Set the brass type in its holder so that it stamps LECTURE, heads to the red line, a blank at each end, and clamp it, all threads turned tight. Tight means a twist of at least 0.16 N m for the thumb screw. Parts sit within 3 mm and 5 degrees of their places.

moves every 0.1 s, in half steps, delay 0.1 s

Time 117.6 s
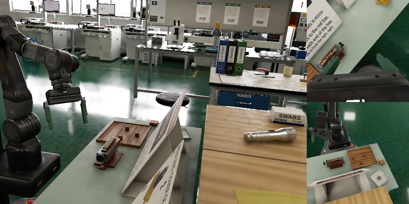C519 R433601478524590463416500445110e345527550

hold
hold
R503500501
R504500500
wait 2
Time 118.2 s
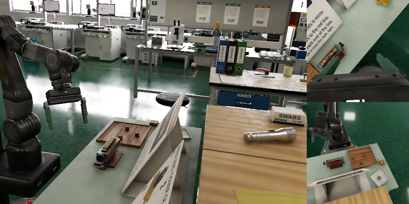C519 R433601478524590463416500445110e345527550

hold
hold
hold
hold
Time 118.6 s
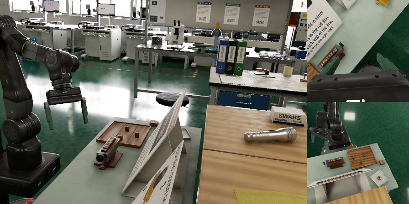C519 R433601478524590463416500445110e345527550

hold
hold
hold
hold
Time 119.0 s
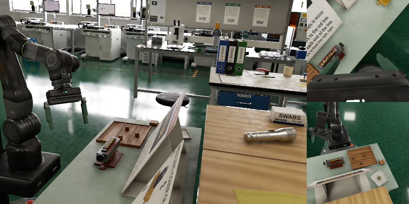C519 R433601478524590463416500445110e345527550

done
